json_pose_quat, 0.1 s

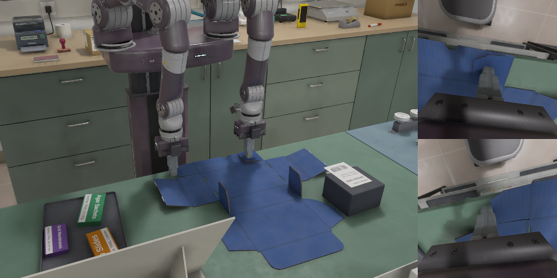R 319 -96 12, 1 0 -100, 2 100 0, 0. L 327 172 21, -1 0 -100, 3 100 0, 0. Base. Camera 1343 -424 689, -81 36 -46, 40 92 1
{"right": {"position": [0.319, -0.096, 0.012], "rotation": [0.003, 0.012, 1.000, 0.001], "gripper": 0.000}, "left": {"position": [0.327, 0.172, 0.021], "rotation": [0.003, -0.015, -1.000, -0.001], "gripper": 0.000}, "base": [0.000, 0.000, 0.000]}

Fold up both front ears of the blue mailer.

{"right": {"position": [0.320, -0.089, 0.011]}, "left": {"position": [0.326, 0.171, 0.018], "rotation": [0.004, -0.015, -1.000, -0.001]}}
